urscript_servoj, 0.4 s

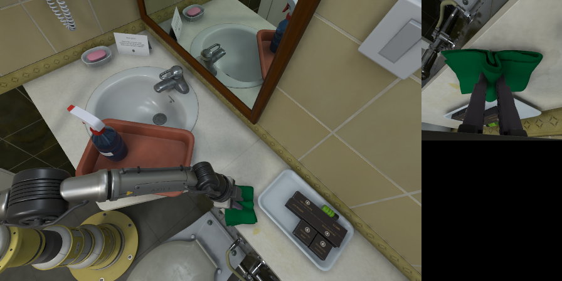R joints -18 53 14 49 -19 37 35, 694 172 874, 50 -5 -86, 10 100 0, 13. Camera 566 47 1538, 3 45 -89, 100 7 7
servoj([-0.3083, 0.9172, 0.2461, 0.8546, -0.3295, 0.6544, 0.6188])
rq_move(213)

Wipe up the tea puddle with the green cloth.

servoj([-0.3459, 0.9587, 0.2240, 0.8060, -0.3447, 0.6963, 0.6567])
rq_move(233)
